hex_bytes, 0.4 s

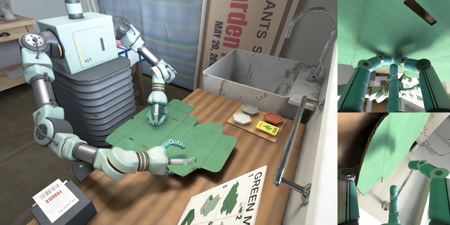R 57 530 441, 87 34 37, 26 -93 25, 66, tips 0 -41 147, 35 20 146, -36 21 147. L -58 573 680, -5 75 -65, 87 35 34, 8, tips 0 9 144, 10 -8 146, -12 -7 147. Base. Camera 1362, 0 60 80, 100 0 0

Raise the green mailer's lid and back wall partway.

8108247EC7D482D7D88988008017F6800800800800800800806801805800800800DD680085882182980D800800800800800800800
